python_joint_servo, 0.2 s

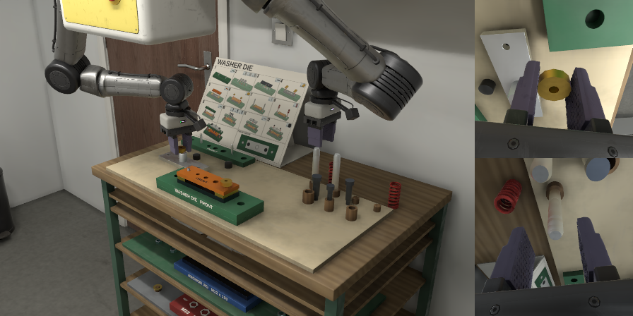R joints 37 39 -68 104 48 -85 -31, 422 -187 163, 0 0 -100, -100 1 0, 44. L joints 1 36 -58 121 19 -89 136, 220 152 107, 0 0 -100, -96 28 0, 28. Torso joints 591. Base. Camera -620 -875 635, 66 64 -39, 69 -73 -1
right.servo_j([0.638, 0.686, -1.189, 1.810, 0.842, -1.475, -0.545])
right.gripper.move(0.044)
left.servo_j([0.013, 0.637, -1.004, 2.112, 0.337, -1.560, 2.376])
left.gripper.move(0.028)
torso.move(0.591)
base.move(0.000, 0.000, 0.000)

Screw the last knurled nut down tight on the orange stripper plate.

right.servo_j([0.637, 0.687, -1.189, 1.811, 0.842, -1.475, -0.545])
left.servo_j([-0.134, 0.476, -0.883, 2.130, 0.187, -1.667, 2.708])
left.gripper.move(0.020)
